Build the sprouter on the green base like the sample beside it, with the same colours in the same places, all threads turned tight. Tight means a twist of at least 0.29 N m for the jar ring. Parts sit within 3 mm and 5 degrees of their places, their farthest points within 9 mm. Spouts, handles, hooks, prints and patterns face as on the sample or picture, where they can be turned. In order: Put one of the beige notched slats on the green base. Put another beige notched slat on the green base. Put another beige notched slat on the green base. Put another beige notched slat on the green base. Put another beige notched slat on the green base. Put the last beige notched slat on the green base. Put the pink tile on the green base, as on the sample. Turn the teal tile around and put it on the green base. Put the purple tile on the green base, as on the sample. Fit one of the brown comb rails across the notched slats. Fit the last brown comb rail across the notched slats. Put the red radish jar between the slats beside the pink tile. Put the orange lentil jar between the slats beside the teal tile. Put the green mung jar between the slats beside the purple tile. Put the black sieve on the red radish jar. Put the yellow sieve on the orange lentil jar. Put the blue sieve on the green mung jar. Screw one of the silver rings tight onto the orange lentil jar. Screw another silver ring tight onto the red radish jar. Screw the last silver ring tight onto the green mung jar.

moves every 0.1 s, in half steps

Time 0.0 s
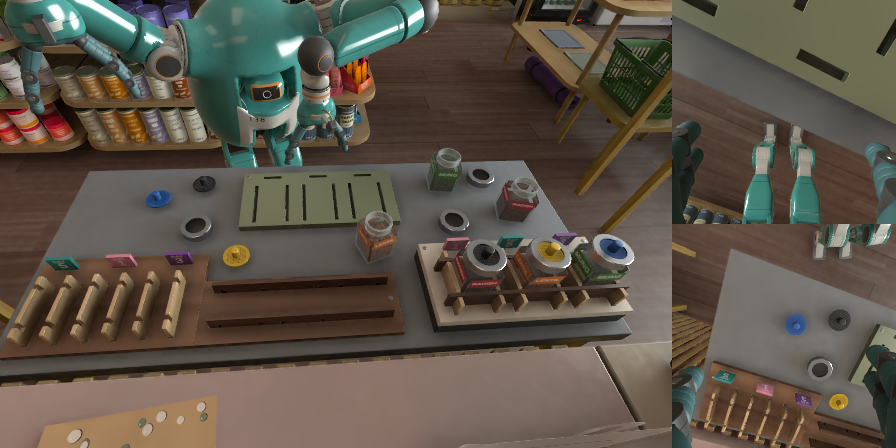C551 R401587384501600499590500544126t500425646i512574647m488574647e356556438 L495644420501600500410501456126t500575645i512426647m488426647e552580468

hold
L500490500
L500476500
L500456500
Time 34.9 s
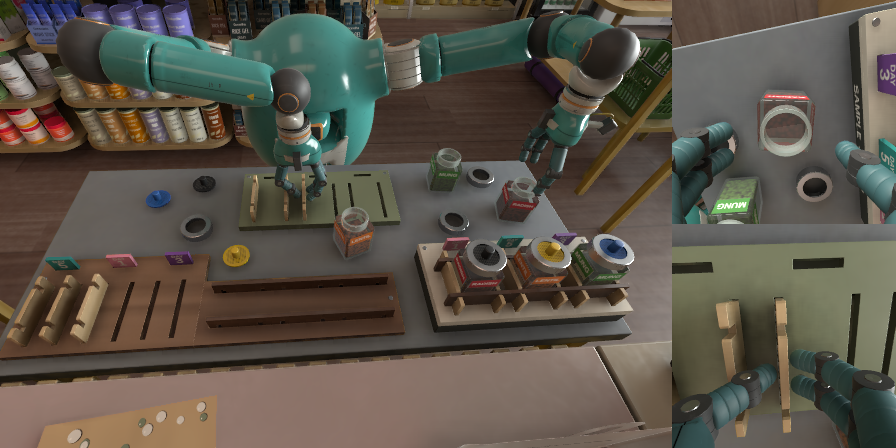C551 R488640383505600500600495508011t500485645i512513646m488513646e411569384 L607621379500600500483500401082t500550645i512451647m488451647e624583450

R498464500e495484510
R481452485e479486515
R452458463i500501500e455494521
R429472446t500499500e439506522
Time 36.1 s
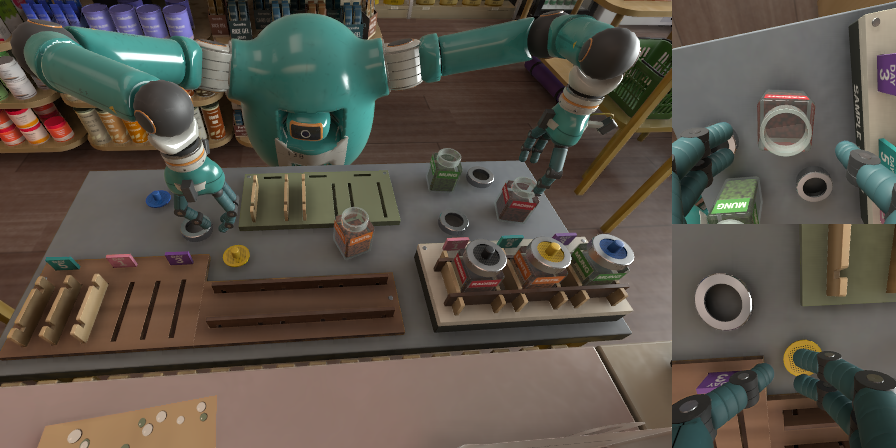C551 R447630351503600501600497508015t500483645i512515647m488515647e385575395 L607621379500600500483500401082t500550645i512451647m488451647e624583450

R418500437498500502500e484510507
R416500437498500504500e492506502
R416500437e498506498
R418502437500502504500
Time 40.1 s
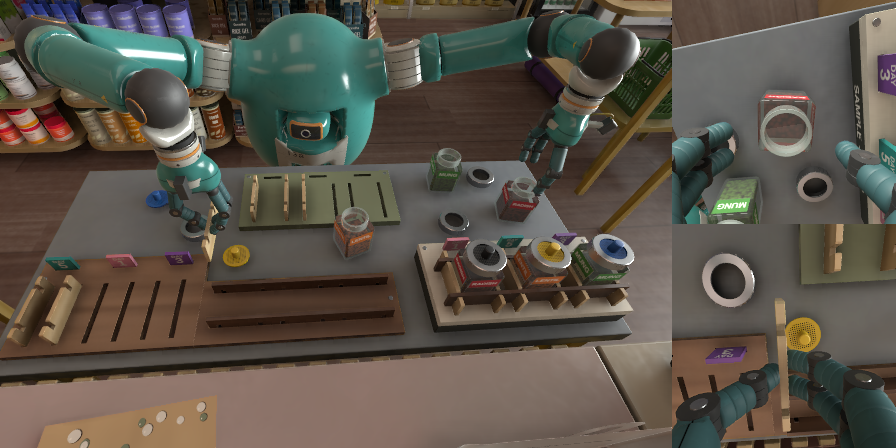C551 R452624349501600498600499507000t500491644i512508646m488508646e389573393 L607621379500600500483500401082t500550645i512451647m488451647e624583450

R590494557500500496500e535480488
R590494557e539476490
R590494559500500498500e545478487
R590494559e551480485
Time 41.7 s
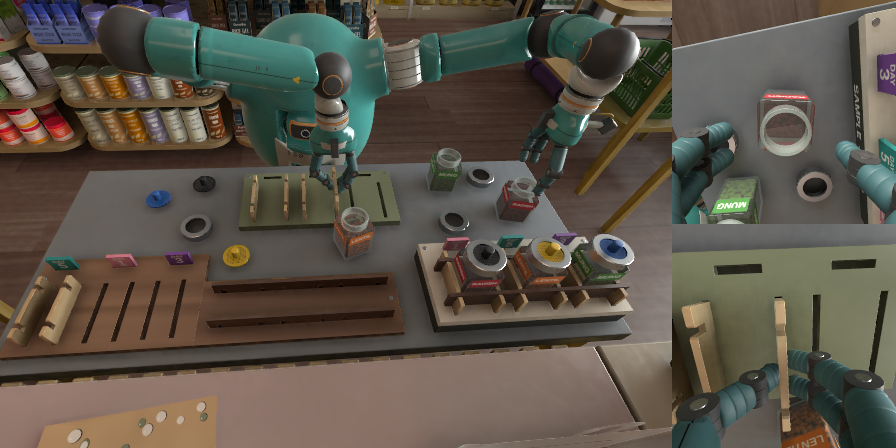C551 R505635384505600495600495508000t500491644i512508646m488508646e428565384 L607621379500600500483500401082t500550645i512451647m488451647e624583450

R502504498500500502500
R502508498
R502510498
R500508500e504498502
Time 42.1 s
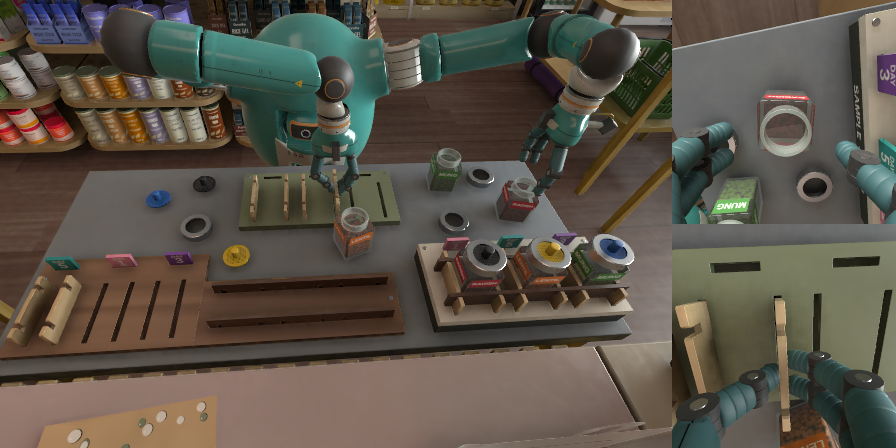C551 R505637384504600495600496508000t500491644i512508646m488508646e429565383 L607621379500600500483500401082t500550645i512451647m488451647e624583450

R500506502
R500504504
R500506502502500502500
R500508498504500502500
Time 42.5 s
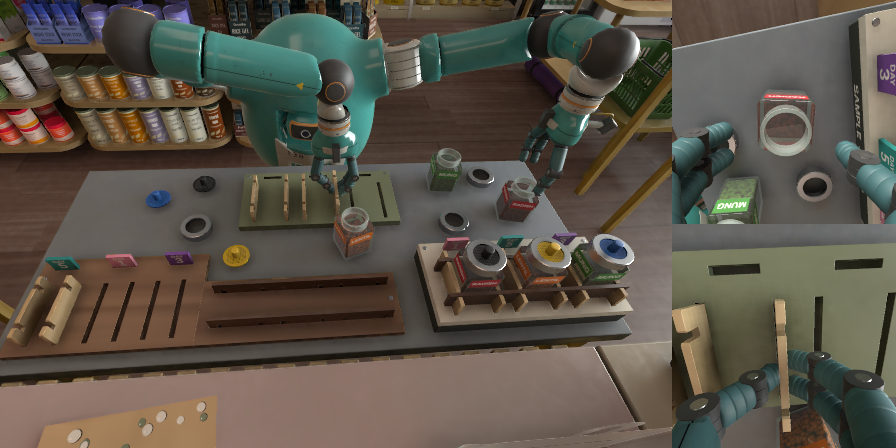C551 R505638384503600496600497508000t500491644i512508646m488508646e430565384 L607621379500600500483500401082t500550645i512451647m488451647e624583450

R500510496506500500500
R500512494506500500500
hold
R500502500502500500500
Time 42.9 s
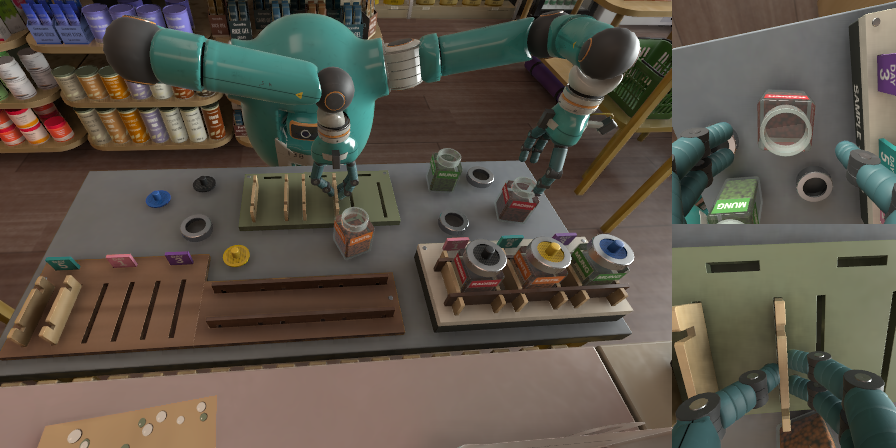C551 R505640384503600499600497507000t500491644i512508646m488508646e430567382 L607621379500600500483500401082t500550645i512451647m488451647e624583450

Rt500529483m500475486
hold
Rt500522488i500482491m500481490
Rt500508496i500494497m500493497
Rt500499500i500501500m500501500
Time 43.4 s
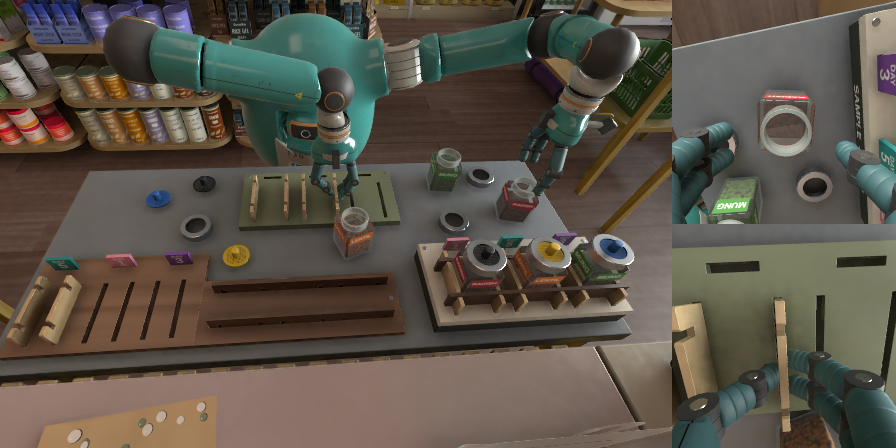C551 R505640384504600500600496507001t500490645i512508646m488508647e430568382 L607621379500600500483500401082t500550645i512451647m488451647e624583450

Rt500498500i500502500m500502500
Rt500497500i500503500m500503500
Rt500496500i500504500m500504500
Rt500495500i500505500m500506500
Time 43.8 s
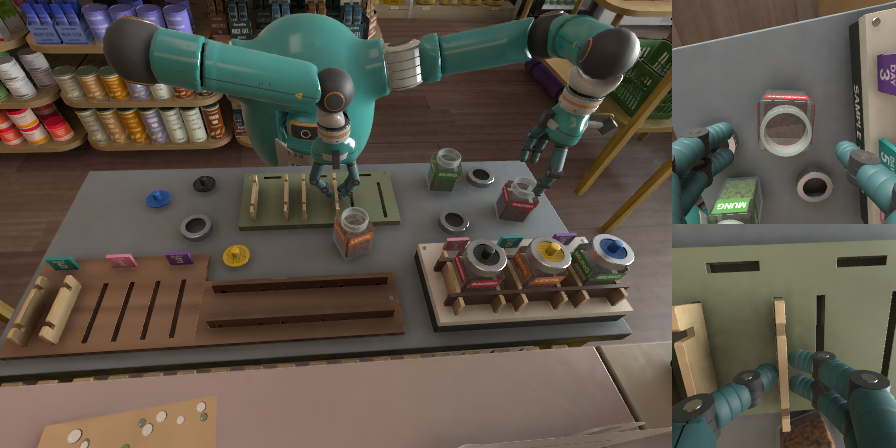C551 R505640384504600500600496507009t500486645i512512646m488512647e430568382 L607621379500600500483500401082t500550645i512451647m488451647e624583450

Rt500497500
Rm500503500
hold
R500496500
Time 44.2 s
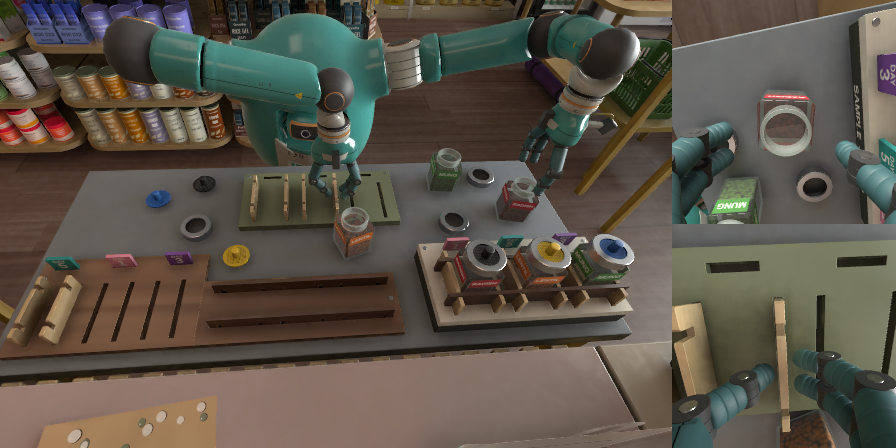C551 R505640384504600500600496507015t500484645i512515646m488516647e430568382 L607621379500600500483500401082t500550645i512451647m488451647e624583450

R498476498t500500501
R492454495
R463452478e463484512
R431464460500500502500e437490514
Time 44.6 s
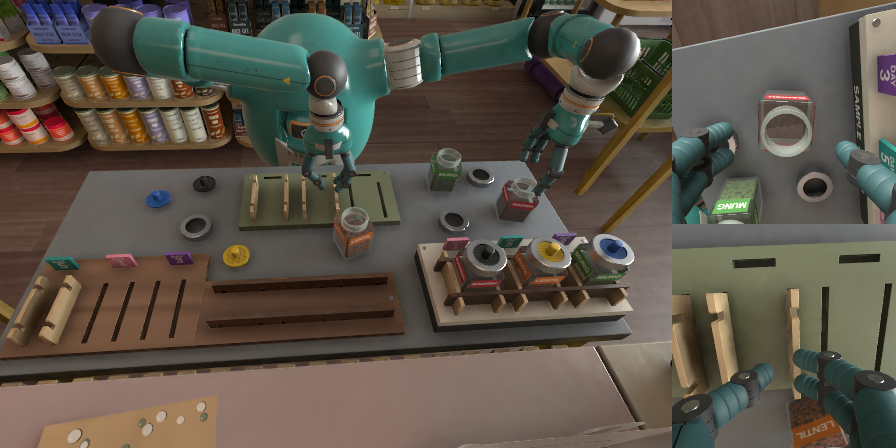C551 R500631380503600499600497507015t500484646i512515646m488516647e425565384 L607621379500600500483500401082t500550645i512451647m488451647e624583450

R413482447
R410496445
R410498445
R408500446e431516516
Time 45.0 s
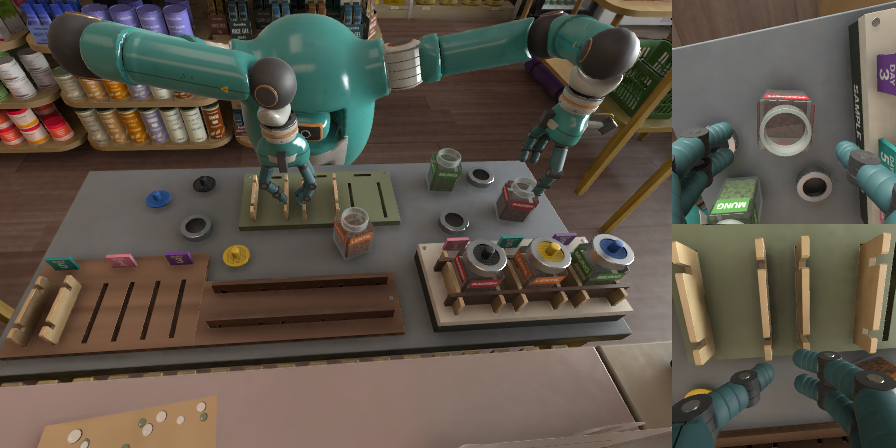C551 R481630368503600500600497507015t500484646i512515646m488516647e408568386 L607621379500600500483500401082t500550645i512451647m488451647e624583450

R408500446500500502500e435514520
R407502448e443516520
R409502448498500502500e445516521
R408500446498500502500e451516521
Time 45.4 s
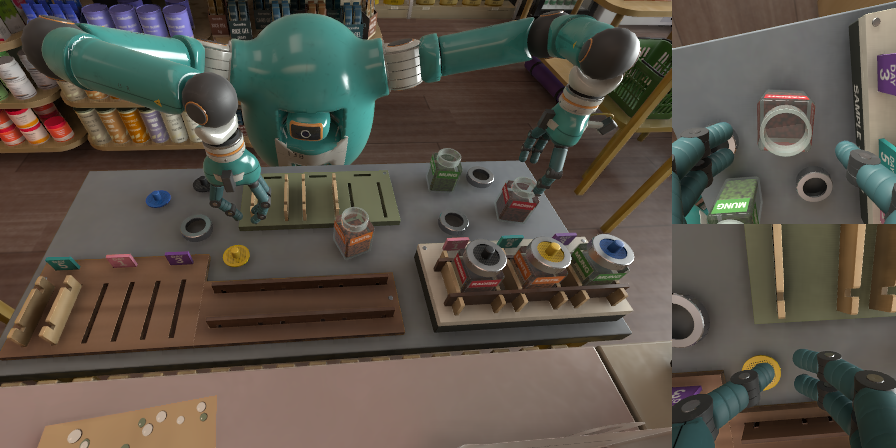C551 R461630357503600500600497508015t500484646i512515646m488516647e394572391 L607621379500600500483500401082t500550645i512451647m488451647e624583450

R408500446e459516519
R408502446500500504500
R408500446
R409500448
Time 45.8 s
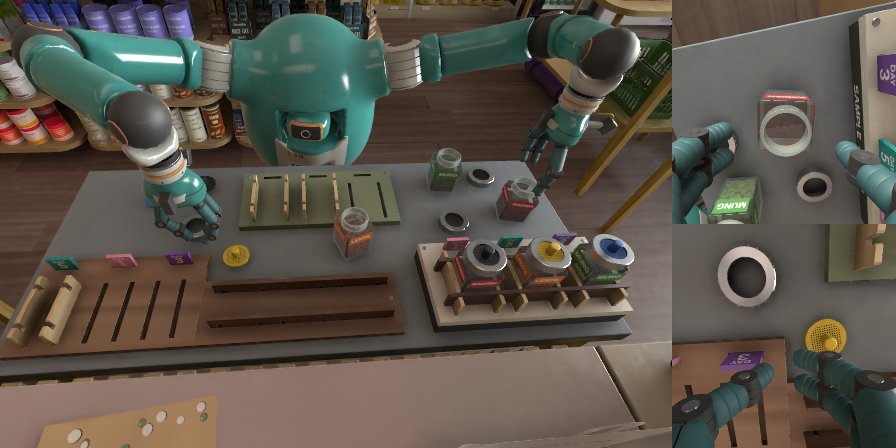C551 R441630345502600501600498508015t500484646i512515646m488516647e386576394 L607621379500600500483500401082t500550645i512451647m488451647e624583450

R409500448
R409500448e485508509
R409500448500500502500e492504504
R409500448498500504500
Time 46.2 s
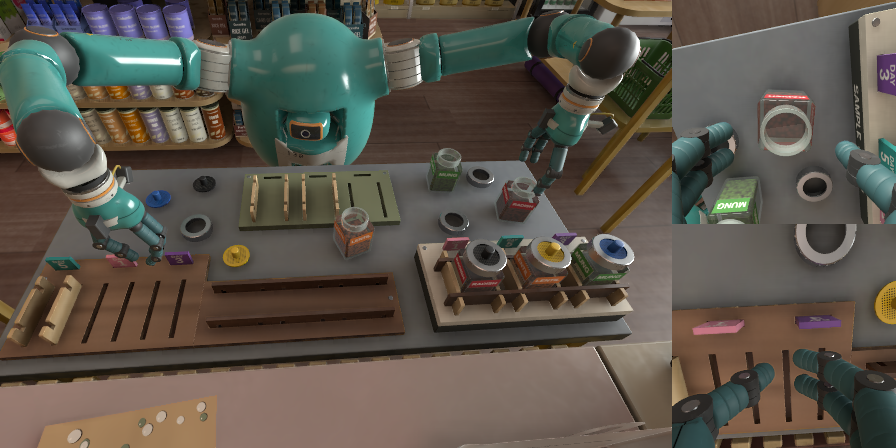C551 R421630333502600501600498508015t500484646i512515646m488516647e382578396 L607621379500600500483500401082t500550645i512451647m488451647e624583450

R411502447
R409502448
R409502448500500502500
R411508449
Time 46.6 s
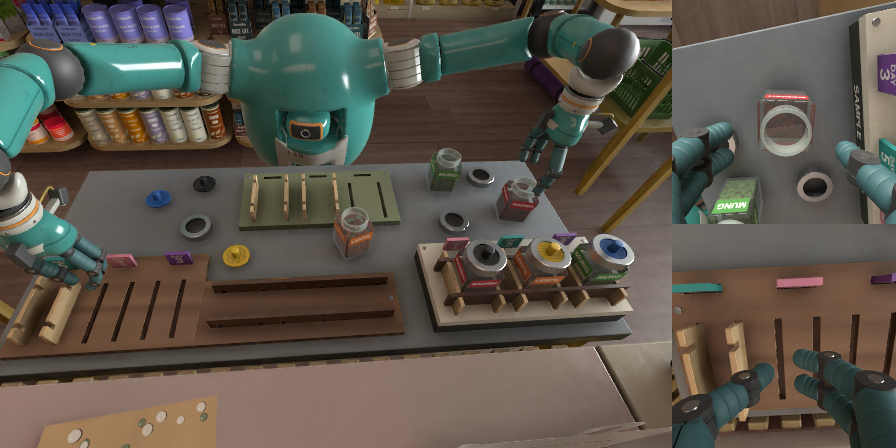C551 R401630321501600502600499508015t500484646i512515646m488516647e384582393 L607621379500600500483500401082t500550645i512451647m488451647e624583450

R427524458
R446538469498500504500
R471542484e503514490
R492538495e496508498
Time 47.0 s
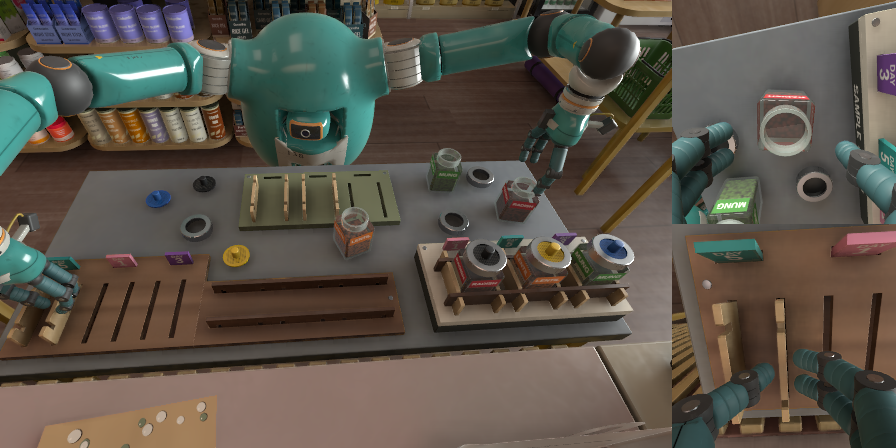C551 R392638315500600502600500508015t500484646i512515646m488516647e387587389 L607621379500600500483500401082t500550645i512451647m488451647e624583450

R500522500
hold
hold
hold
Rt500505500i500496500m500495500
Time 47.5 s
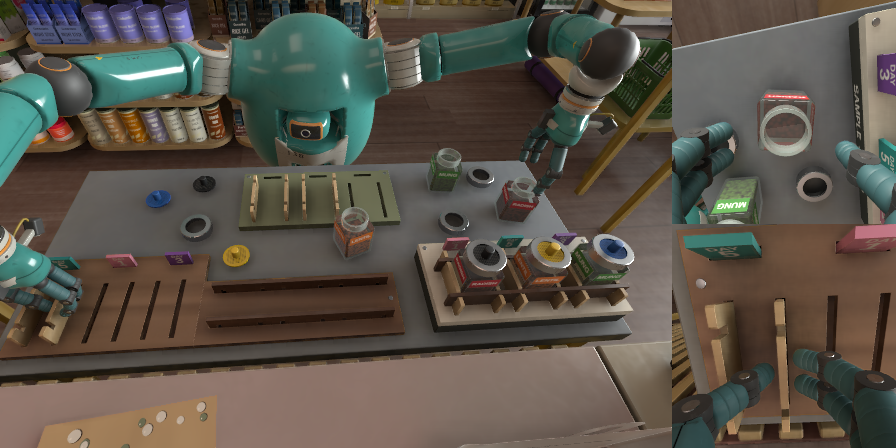C551 R392640315500600501600500508015t500484646i512515646m488516647e386587389 L607621379500600500483500401082t500550645i512451647m488451647e624583450

Rt500506500
Rt500506500i500496500m500495500
Rt500506500i500495500m500494500
Rt500506500m500494500
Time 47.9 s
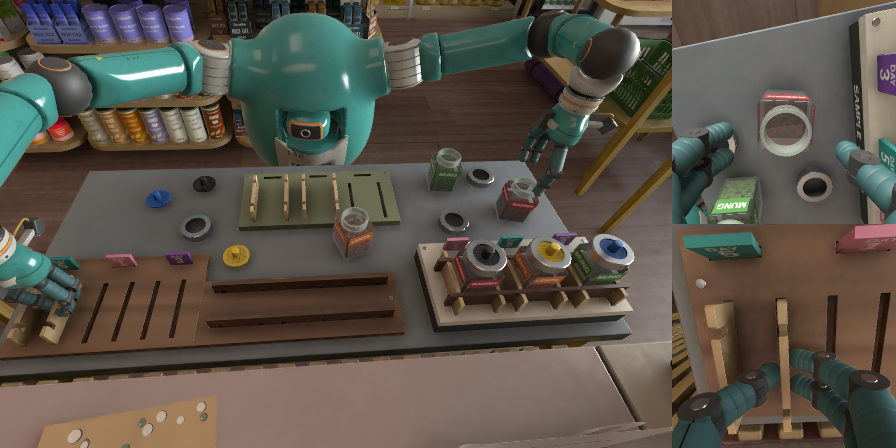C551 R392640315500600501600500508005t500489646i512511647m488511647e386587389 L607621379500600500483500401082t500550645i512451647m488451647e624583450

Rt500502499i500499500m500499499
Rt500513493i500492496m500490495
Rt500524485i500483491m500481490
R500496500t500531479i500476487m500475486
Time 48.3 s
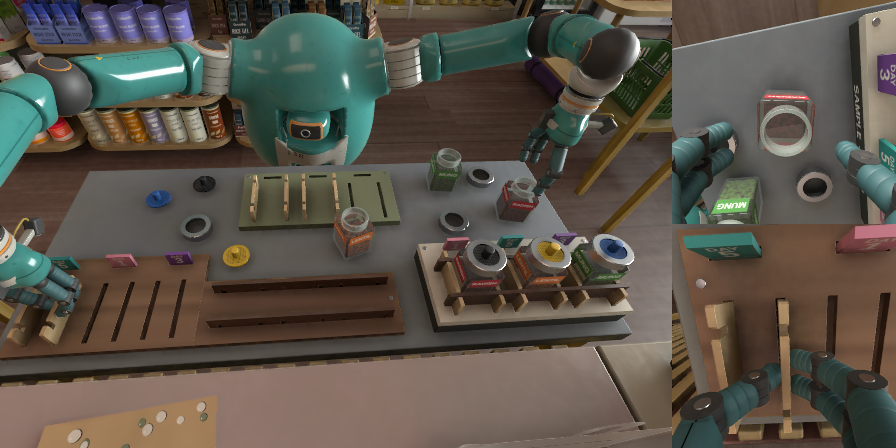C551 R392640315500600501600500508001t500492645i512510646m488510647e386587389 L607621379500600500483500401082t500550645i512451647m488451647e624583450

R502476500t500529480
R506452502t500529481
R529434516500500498500m500475487
R556430531t500528482
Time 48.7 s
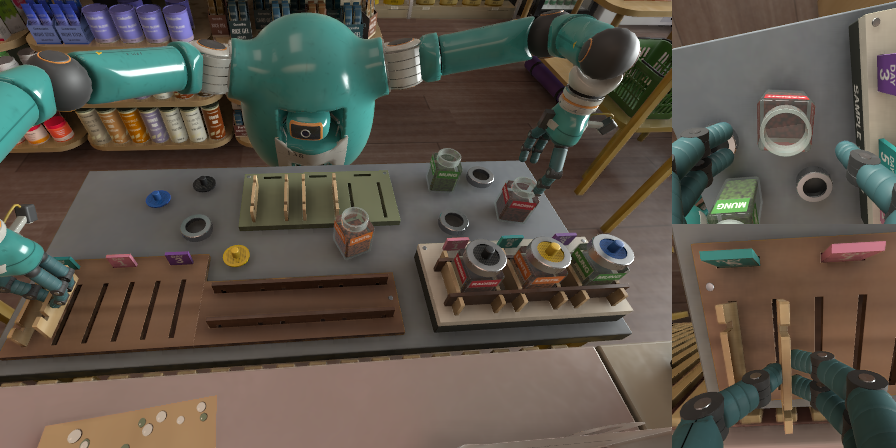C551 R395631317500600501600500508000t500493645i512510646m488510646e387584390 L607621379500600500483500401082t500550645i512451647m488451647e624583450

R579448541e488464529
R591470548500500498500
R597486552
R599494552500500498500
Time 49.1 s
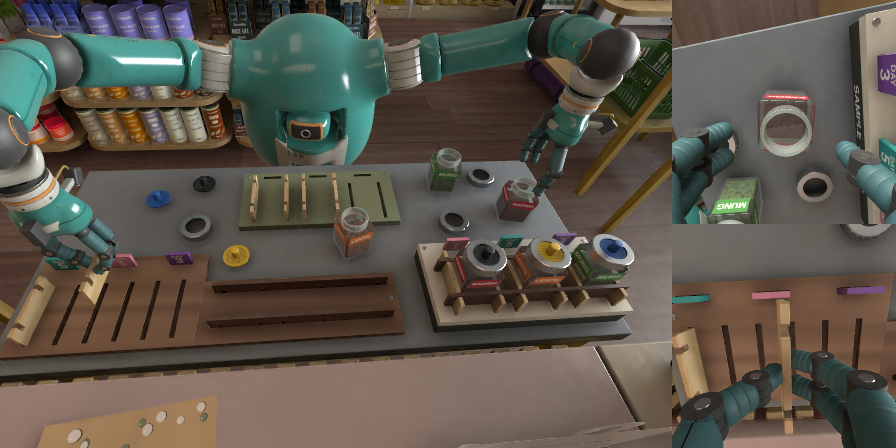C551 R413623327500600500600500508000t500493645i512510646m488509646e384578395 L607621379500600500483500401082t500550645i512451647m488451647e624583450

R599498552498500498500e499484510
R600498554e506482506
R600496554500500496500e512484499
R600498554e520486493
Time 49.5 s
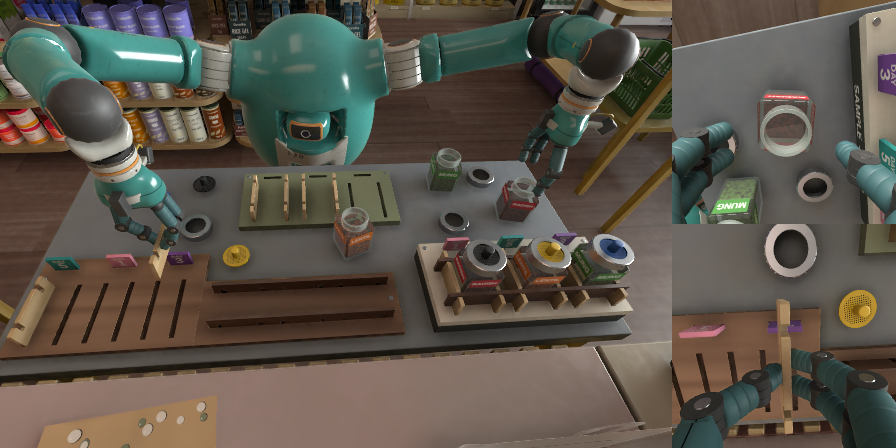C551 R435623339501600499600500507000t500493645i512510646m488509646e385574396 L607621379500600500483500401082t500550645i512451647m488451647e624583450

R599496552e525486488
R598500554500500498500e531484486
R600498554e537480486
R598500554500500498500e543480483
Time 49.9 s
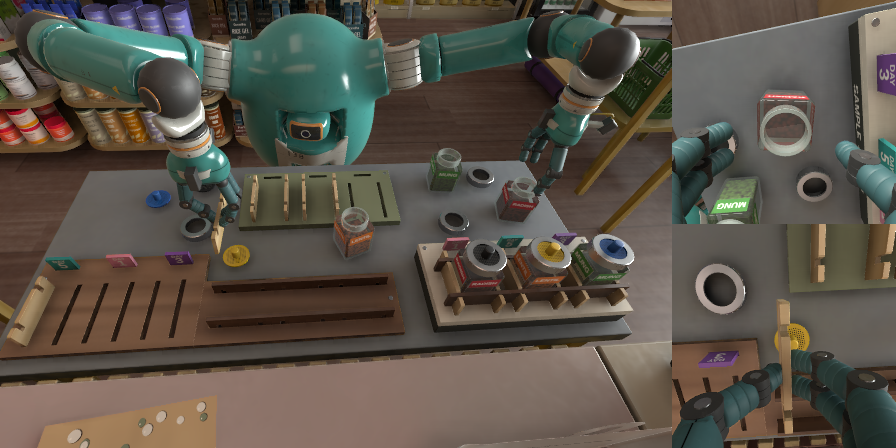C551 R456622351501600497600499507000t500493645i512510646m488509646e392570393 L607621379500600500483500401082t500550645i512451647m488451647e624583450

R600496554e549482481
R600496554500500498500e557478482
R600498554500500498500e561478484
R598498554500500498500e567478486
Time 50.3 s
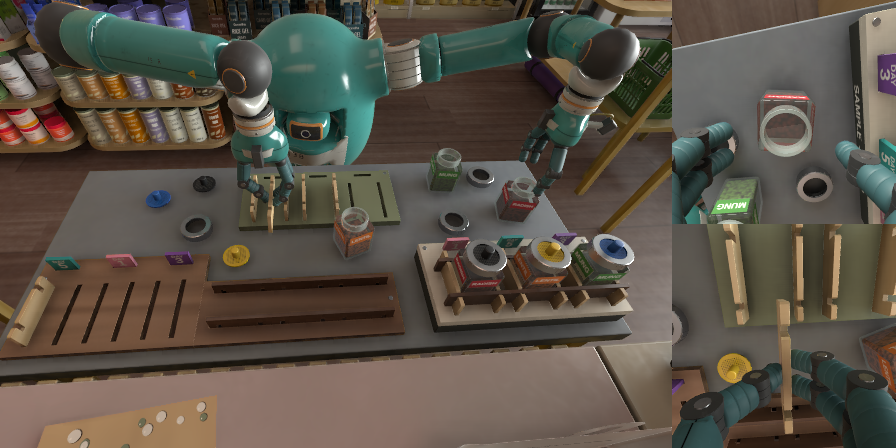C551 R477622364502600497600498507000t500493645i512510646m488509646e405565389 L607621379500600500483500401082t500550645i512451647m488451647e624583450

R598498554i500476487m500475486e571480488
R598500554500500496500e576480491
R598504554
R596512554
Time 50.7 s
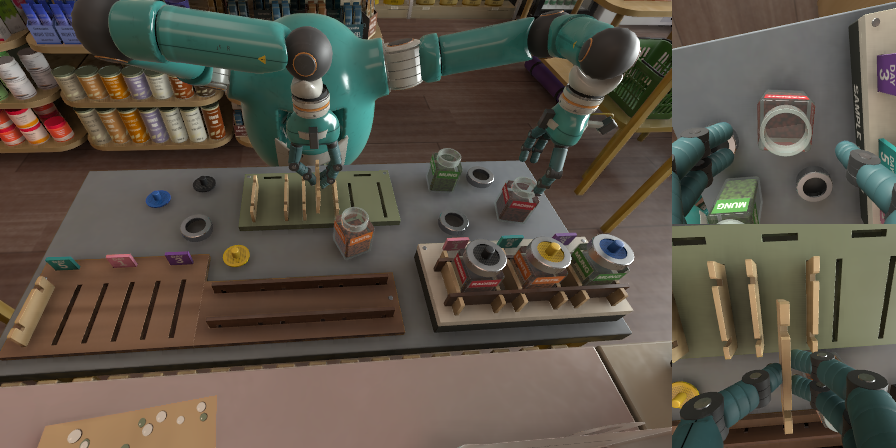C551 R498622376503600496600497507000t500493645i512510646m488509646e422561387 L607621379500600500483500401082t500550645i512451647m488451647e624583450

R589532549
R577550541498500498500
R548558527e548512493
R519554513e524514493
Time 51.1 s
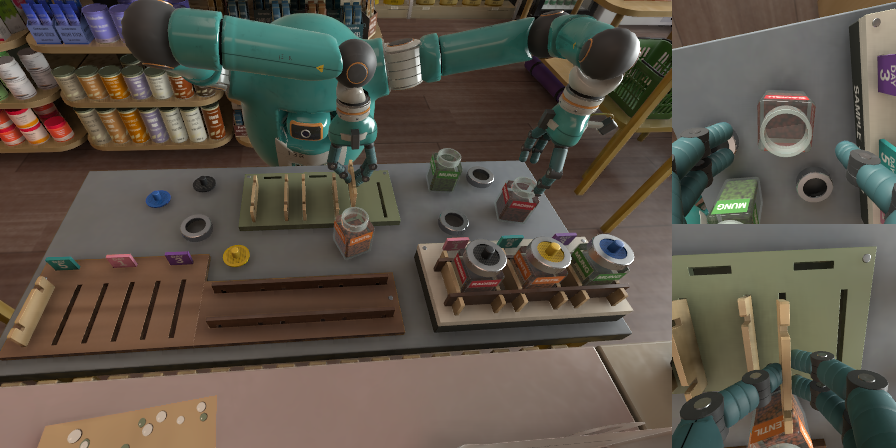C551 R514632385503600495600497507000t500493645i512510646m488509646e438563385 L607621379500600500483500401082t500550645i512451647m488451647e624583450

R502532502e506508496
R500512500
hold
hold
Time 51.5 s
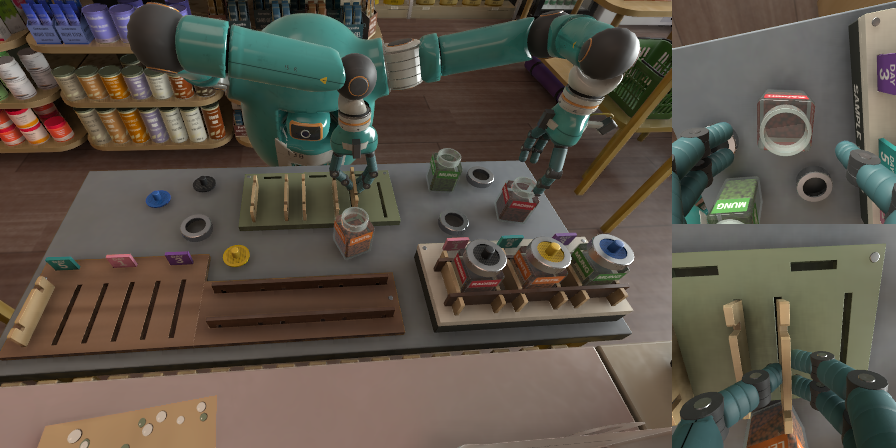C551 R515636385504600495600497507000t500493645i512510646m488509646e439564385 L607621379500600500483500401082t500550645i512451647m488451647e624583450

R496504498500498496500t500527483
R494506498500496492500
R496508498
R500508500
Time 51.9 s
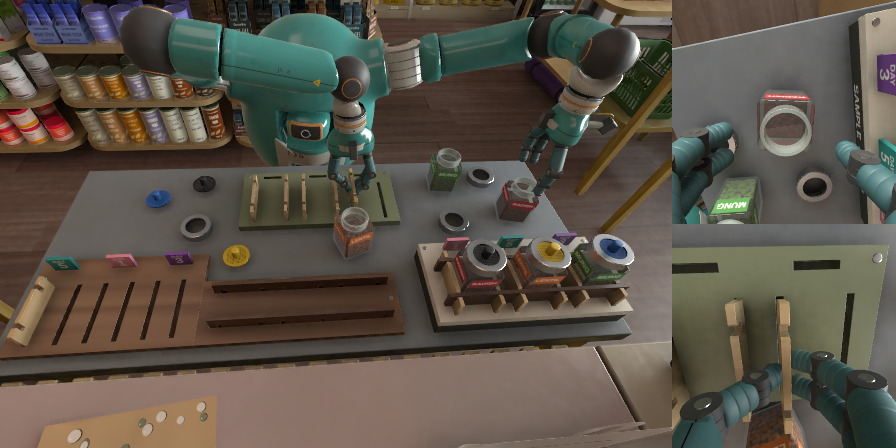C551 R514637385508600495599493509000t500493645i512510646m488509646e436565384 L607621379500600500483500401082t500550645i512451647m488451647e624583450

R500508502
R500506502
R500506500504500500500
R500508498506500500500
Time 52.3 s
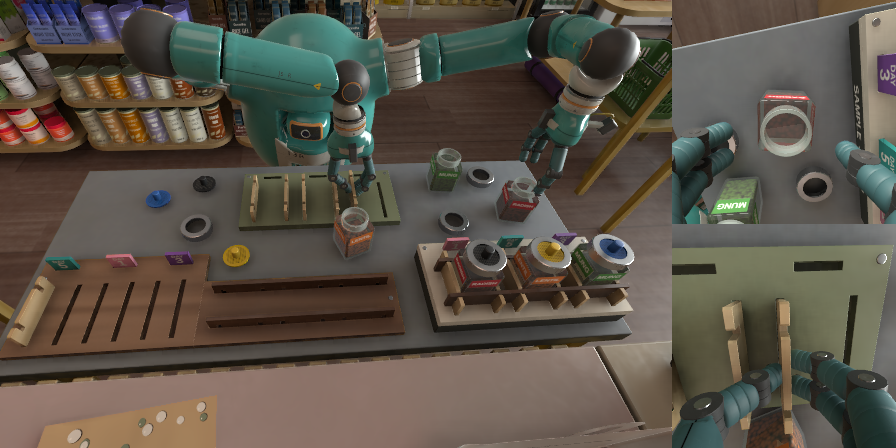C551 R514639385507600496599493509000t500493645i512510646m488509646e436566383 L607621379500600500483500401082t500550645i512451647m488451647e624583450

R500510496506500500500
R500510496506500502500
R500506498
R500502498502500500500
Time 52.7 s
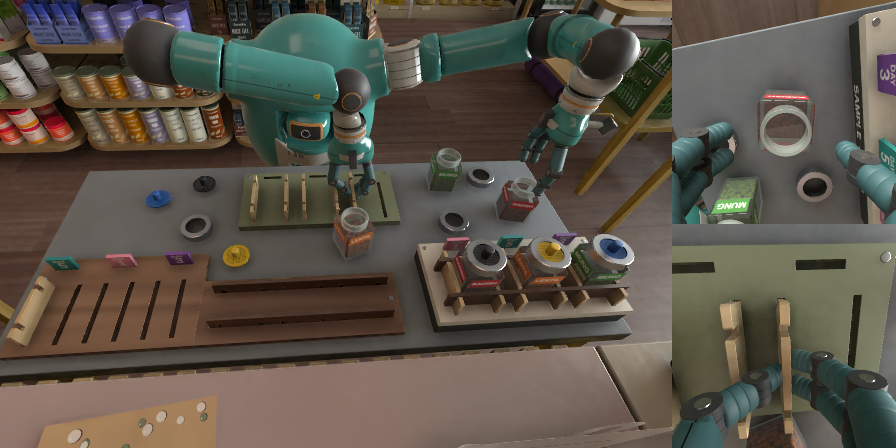C551 R514640384507600500599493509000t500493645i512510646m488509646e437568382 L607621379500600500483500401082t500550645i512451647m488451647e624583450

hold
hold
Rt500514493i500487494m500486494
Rt500500499i500499500m500499500
